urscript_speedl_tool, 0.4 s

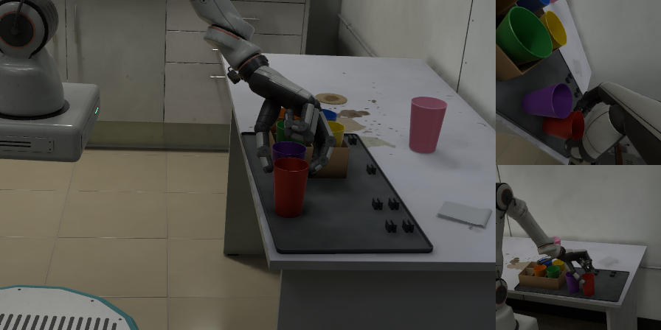R 124 632 1503, 1 83 -56, 100 -1 2, 64, tips 22 24 176, 34 109 178, 9 110 177, -14 57 87, -30 57 78. Camera 739, 2 39 92, 100 -6 0

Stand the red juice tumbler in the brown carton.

speedl(in_tool([-0.032, 0.001, -0.044, 0.00, 0.00, 0.00]), a=5)
rq_move(164)
set_thumb([0.000, 0.000, 0.000])
set_index([0.000, 0.000, 0.000])
set_middle([0.000, 0.000, 0.000])
set_ring([0.001, 0.004, -0.013])
set_little([-0.003, 0.004, -0.010])
